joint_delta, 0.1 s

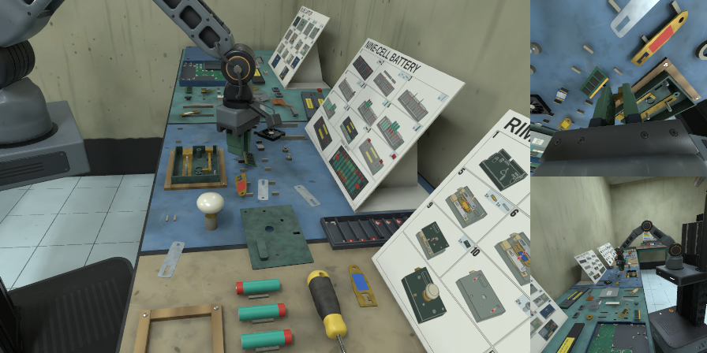R joints 31 40 95 0 45 31, 483 -254 861, 0 0 -100, -89 -46 0, 16. Torso joints 479. Base. Camera 135 -906 1225, 47 72 -51, 85 -52 4

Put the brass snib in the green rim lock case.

R495482534500484655485
